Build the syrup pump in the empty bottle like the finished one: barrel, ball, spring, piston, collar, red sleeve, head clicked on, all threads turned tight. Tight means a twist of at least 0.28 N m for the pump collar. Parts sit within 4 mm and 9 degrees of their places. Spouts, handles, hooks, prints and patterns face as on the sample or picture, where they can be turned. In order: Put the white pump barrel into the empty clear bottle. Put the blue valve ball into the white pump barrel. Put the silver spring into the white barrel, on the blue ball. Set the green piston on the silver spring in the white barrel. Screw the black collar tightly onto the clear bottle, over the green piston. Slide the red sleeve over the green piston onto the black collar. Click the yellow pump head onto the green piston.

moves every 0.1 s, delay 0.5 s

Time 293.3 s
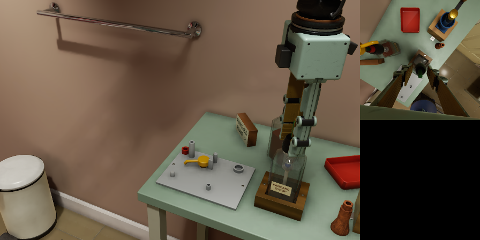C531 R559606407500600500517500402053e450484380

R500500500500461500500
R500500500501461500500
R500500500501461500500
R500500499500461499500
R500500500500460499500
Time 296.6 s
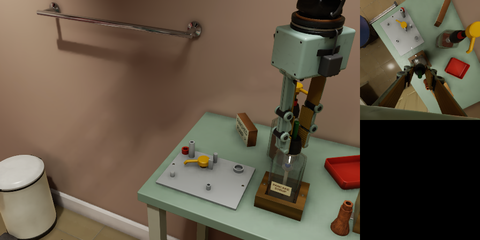C531 R559605407500600500595500530039e450483380

R499501500500538501500
R500501500500538501500
R499501500500538501500
R499501500500538501500
R499501500500538501500
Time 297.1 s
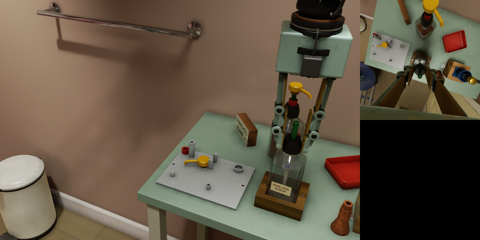C531 R559605407500600501592500460039e450483380

R499501500500538501500
R499501500500538501500
R499501500500538501500
R499501500500538501500
R499501500501538501500
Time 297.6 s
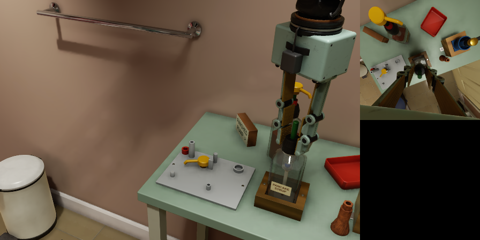C531 R559606407501600500543500410039e450483380

R499501501501538501500
R499501501501538501500
R499501501500538501500
R499501501501538501500
R499501501501537501500
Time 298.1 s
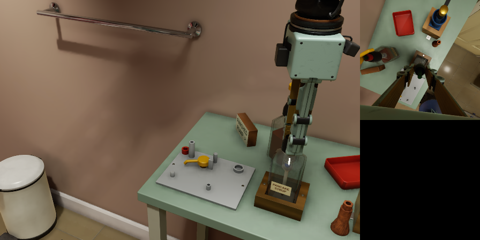C531 R559606407501600500473500404039e450483380

R499501501501533501500
R499501501501526501500
R499501501501515501500
hold
hold
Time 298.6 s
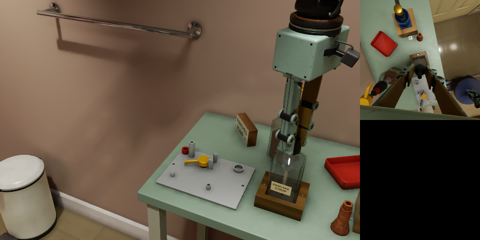C531 R559606407501600500416501445039e450483380

R500501501501513501500
R500501501501527501500
R499501501501533501500
R499501501501531501500
R499501501501519501500
